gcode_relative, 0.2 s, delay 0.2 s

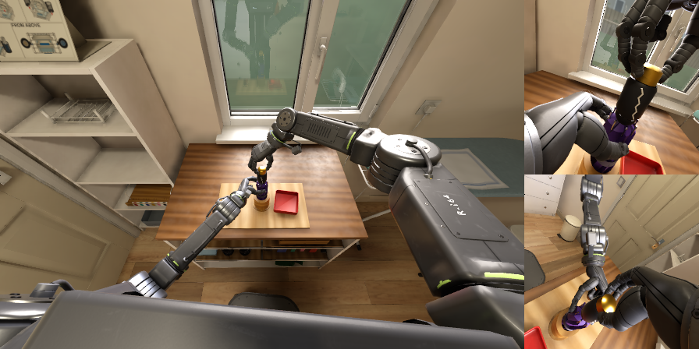R 540 41 265, 0 -1 -100, -35 94 -1, 26, tips 13 19 104, 21 57 105, 5 59 105, -8 36 47, -18 35 42. L 538 47 162, 41 -77 -50, -88 -47 0, 41, tips 13 -11 104, 19 -64 105, 5 -64 105, -8 -36 47, -18 -35 43. Base. Head 5 52. Camera 130 8 762, 61 5 -79, 8 -100 0

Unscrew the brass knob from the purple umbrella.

T1 G91 G1 X-0.5 Y-0.4 Z0.2 A0.1 B0.1 C-15.6 S34.7
T1 M100 (thumb) -0.1 -1.2 0.0
T1 M100 (index) -0.2 1.5 0.1
T1 M100 (middle) 0.0 1.2 0.0
T1 M100 (ring) 0.1 -1.7 3.3
T1 M100 (little) 0.3 -1.1 3.2
T2 G91 G1 X0.0 Y0.0 Z0.0 A0.0 B0.0 C0.0 S25.9
